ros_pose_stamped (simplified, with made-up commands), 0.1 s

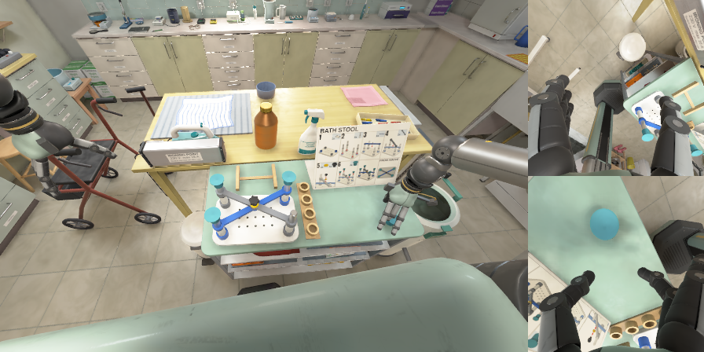R 372 -538 108, -2 1 -100, -84 55 2, 63, tips 0 -41 145, 23 103 129, 0 40 146, -23 102 129. L 517 428 366, -1 0 -100, 65 -76 -1, 126, tips 0 76 145, 23 -74 147, 0 -74 147, -23 -74 147. Base. Camera 127 -12 759, 59 -10 -80, -16 -99 0
right_pose: {position: {x: 0.3719, y: -0.5376, z: 0.1076}, orientation: {x: 0.475, y: -0.880, z: -0.008, w: 0.008}}
right_gripper: {position: 0.0635}
right_thumb: {thumb_x: 0.0000, thumb_y: -0.0412, thumb_z: 0.1447}
right_index: {index_x: 0.0230, index_y: 0.1027, index_z: 0.1292}
right_middle: {middle_x: 0.0000, middle_y: 0.0400, middle_z: 0.1464}
right_ring: {ring_x: -0.0230, ring_y: 0.1022, ring_z: 0.1293}
left_pose: {position: {x: 0.5166, y: 0.4279, z: 0.3655}, orientation: {x: -0.937, y: -0.349, z: 0.002, w: 0.003}}
left_gripper: {position: 0.1261}
left_thumb: {thumb_x: 0.0000, thumb_y: 0.0757, thumb_z: 0.1449}
left_index: {index_x: 0.0230, index_y: -0.0740, index_z: 0.1466}
left_middle: {middle_x: 0.0000, middle_y: -0.0740, middle_z: 0.1466}
left_ring: {ring_x: -0.0230, ring_y: -0.0740, ring_z: 0.1466}
base: {forward: 0.0000, left: 0.0000, turn_left: 0.000}

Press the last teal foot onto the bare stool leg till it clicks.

right_pose: {position: {x: 0.3574, y: -0.5773, z: 0.0976}, orientation: {x: 0.475, y: -0.880, z: 0.000, w: 0.004}}
right_gripper: {position: 0.0638}
right_thumb: {thumb_x: 0.0000, thumb_y: -0.0412, thumb_z: 0.1444}
right_index: {index_x: 0.0230, index_y: 0.1019, index_z: 0.1293}
right_middle: {middle_x: 0.0000, middle_y: 0.0406, middle_z: 0.1469}
right_ring: {ring_x: -0.0230, ring_y: 0.1021, ring_z: 0.1292}
left_pose: {position: {x: 0.5163, y: 0.4277, z: 0.3657}, orientation: {x: -0.937, y: -0.349, z: 0.002, w: 0.002}}
base: {forward: -0.0001, left: -0.0001, turn_left: 0.000}
